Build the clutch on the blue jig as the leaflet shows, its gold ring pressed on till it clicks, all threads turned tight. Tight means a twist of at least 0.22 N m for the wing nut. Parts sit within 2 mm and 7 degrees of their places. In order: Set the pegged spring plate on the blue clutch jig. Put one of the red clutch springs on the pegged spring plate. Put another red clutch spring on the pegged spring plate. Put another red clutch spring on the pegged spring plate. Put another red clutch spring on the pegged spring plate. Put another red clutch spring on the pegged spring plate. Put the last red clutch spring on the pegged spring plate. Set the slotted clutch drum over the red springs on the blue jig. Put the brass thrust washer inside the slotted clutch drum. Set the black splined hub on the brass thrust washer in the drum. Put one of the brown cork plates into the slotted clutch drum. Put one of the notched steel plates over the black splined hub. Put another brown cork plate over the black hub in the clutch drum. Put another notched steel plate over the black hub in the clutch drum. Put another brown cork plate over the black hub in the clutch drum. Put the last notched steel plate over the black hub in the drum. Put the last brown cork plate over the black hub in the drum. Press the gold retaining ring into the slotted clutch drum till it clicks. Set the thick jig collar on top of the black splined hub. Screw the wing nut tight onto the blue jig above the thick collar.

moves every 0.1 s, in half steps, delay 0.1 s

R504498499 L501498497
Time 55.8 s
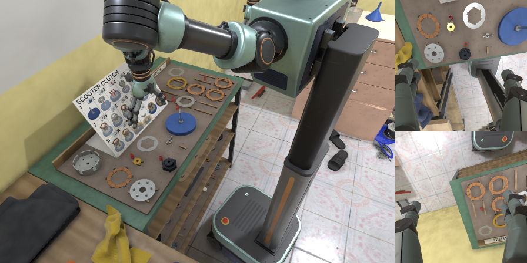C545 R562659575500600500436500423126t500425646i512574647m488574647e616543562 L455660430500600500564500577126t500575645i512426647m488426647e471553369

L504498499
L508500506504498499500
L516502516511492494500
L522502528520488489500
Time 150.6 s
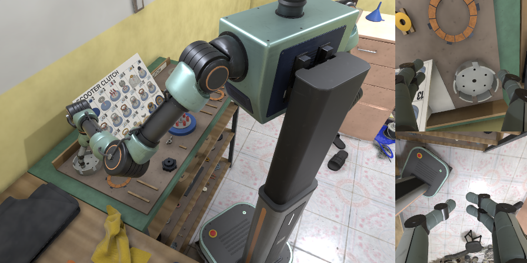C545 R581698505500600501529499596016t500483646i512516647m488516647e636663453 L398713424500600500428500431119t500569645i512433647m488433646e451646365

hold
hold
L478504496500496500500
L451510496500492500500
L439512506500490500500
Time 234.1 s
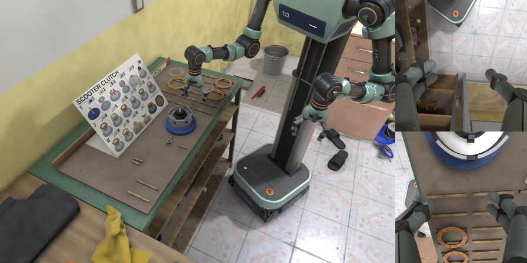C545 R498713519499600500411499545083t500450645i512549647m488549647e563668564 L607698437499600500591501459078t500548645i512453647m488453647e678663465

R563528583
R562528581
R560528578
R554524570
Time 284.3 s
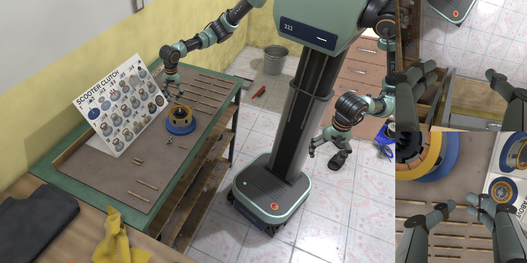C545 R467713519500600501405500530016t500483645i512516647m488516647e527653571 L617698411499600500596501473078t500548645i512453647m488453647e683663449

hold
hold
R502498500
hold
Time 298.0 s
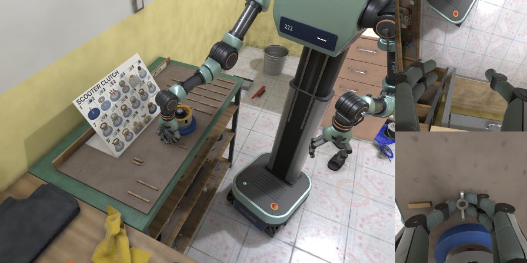C545 R466730460497600501411496544012t500484646i512514647m488514647e526651510 L617698411499600500596501473078t500548645i512453647m488453647e683663449

Rt500509496i500493497m500493497
Rt500513494i500490496m500491496
Rt500512495
hold
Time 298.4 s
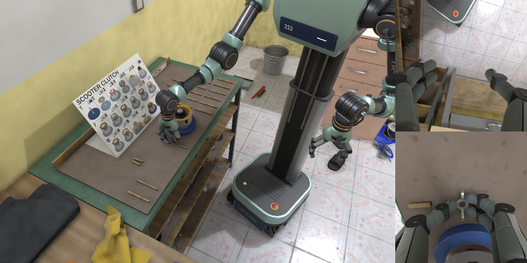C545 R466730461497600502411496544010t500486644i512513646m488512646e526651510 L617698411499600500596501473078t500548645i512453647m488453647e683663449

hold
R502492502
R502484502
R502468506500498500500
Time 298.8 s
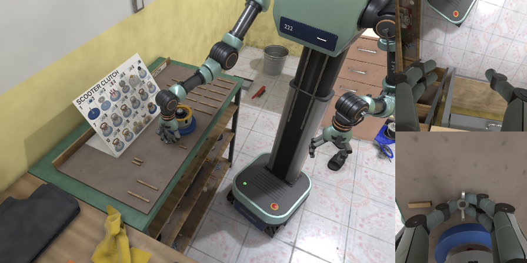C545 R466729461497600501411496544010t500486644i512513646m488512646e527652510 L617698411499600500596501473078t500548645i512453647m488453647e683663449

R504450512500494500500
R510436522500490500500
R514430532500488500500
R516428542500486500500
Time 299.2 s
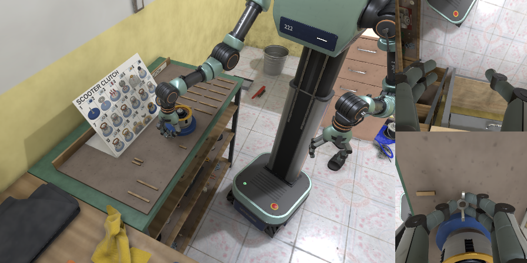C545 R467718464496600501408496540010t500486644i512513646m488512646e530656516 L617698411499600500596501473078t500548645i512453647m488453647e683663449

R519434550500484500500
R525444562500484500500
R529454570502484498500
R527468572502486498500
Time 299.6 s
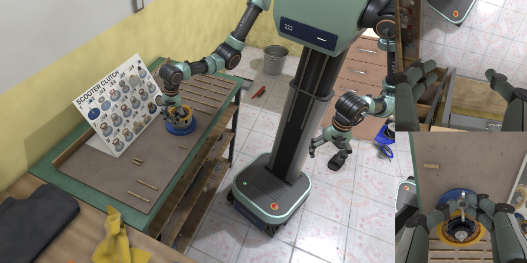C545 R471706473496600500405496530010t500486644i512513646m488512646e532660526 L617698411499600500596501473078t500548645i512453647m488453647e683663449

R525480568500488500500
R521494554500492500500
R518500538500494498500
R510502520
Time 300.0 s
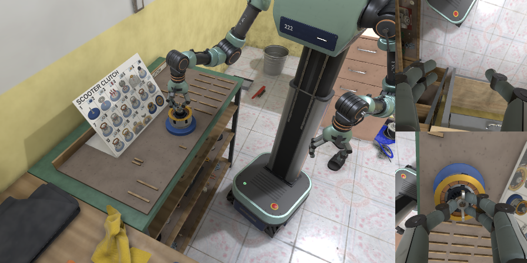C545 R477702488496600500402496521010t500486644i512513646m488512646e534663543 L617698411499600500596501473078t500548645i512453647m488453647e683663449

hold
hold
hold
hold
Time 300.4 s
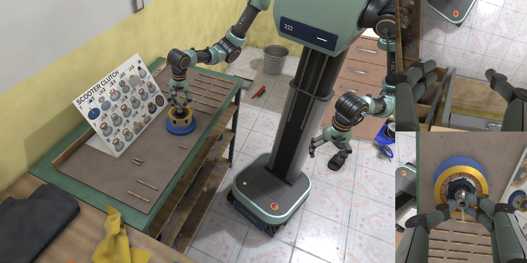C545 R477702490497600501402497520010t500486644i512513646m488512646e534663544 L617698411499600500596501473078t500548645i512453647m488453647e683663449

hold
R502500502500500506500
R502502502500500510500
R504506500
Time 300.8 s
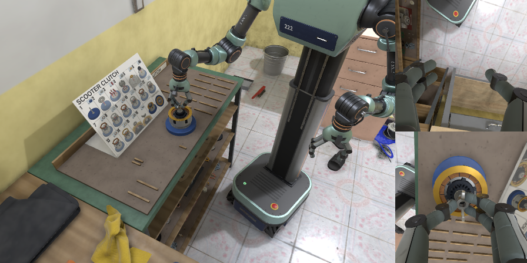C545 R477702490494600501402494520010t500486644i512513646m488512646e535663544 L617698411499600500596501473078t500548645i512453647m488453647e683663449

R502510500
R500510502
R500508502
hold
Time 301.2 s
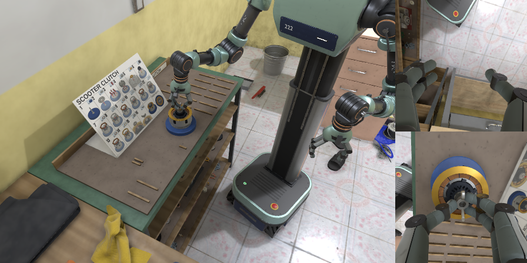C545 R478705490492600501402492520010t500486644i512513646m488512646e537664544 L617698411499600500596501473078t500548645i512453647m488453647e683663449

hold
hold
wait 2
R500498500500546500500
R500498500500592500500
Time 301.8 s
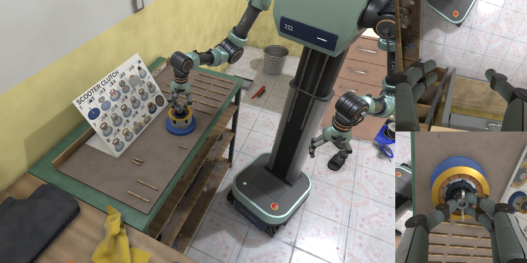C545 R478705490493600502406492532010t500486644i512513646m488512646e537664543 L617698411499600500596501473078t500548645i512453647m488453647e683663449

R500498500500610500500
R498498500500610500500
R498498500502610500500
R498498502502610500500
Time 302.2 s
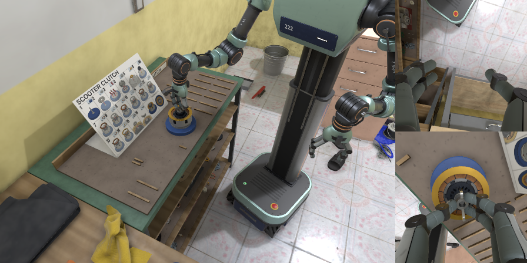C545 R477705489496600507460492591010t500486644i512512646m488512646e536664539 L617698411499600500596501473078t500548645i512453647m488453647e683663449

R496498502500612502500
R496498502500602502500
R498498504500564500500
R500498504500522500500
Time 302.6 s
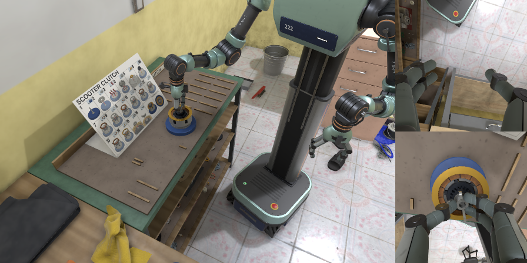C545 R477705489502600508527492596010t500486644i512512646m488512646e533662537 L617698411499600500596501473078t500548645i512453647m488453647e683663449

hold
hold
Rt500505498i500496498m500496498
R500496504498500500500t500501500i500499500m500499500
R498494514492500502500t500499500i500502500m500501500
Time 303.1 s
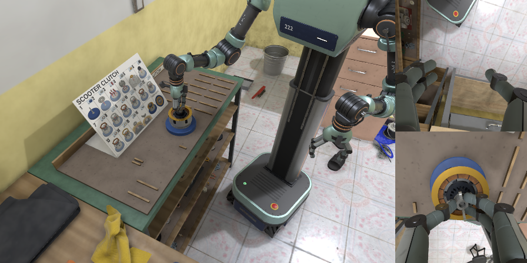C545 R477705489502600508528492596011t500485645i512512646m488513646e533662538 L617698411499600500596501473078t500548645i512453647m488453647e683663449

R496490526486498504500t500498500i500503500m500503500
R486490532490484502500t500498499i500505500m500504500
R476492534496470500500t500495499i500510500m500510500
R476496542500462498500t500485499i500517500m500517500
